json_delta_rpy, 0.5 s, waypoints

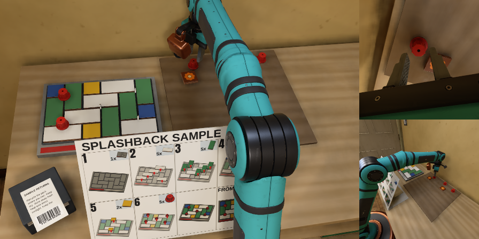R 912 -148 64, 0 0 -100, -89 -46 0, 36. Base. Camera 111 231 884, 54 -24 -81, -32 -95 6

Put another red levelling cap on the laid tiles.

{"arm": {"position": {"x": 0.1, "y": 0.8, "z": -35.1}}, "base": {"forward": 0.0, "left": -0.1, "turn_left": 0.0}}
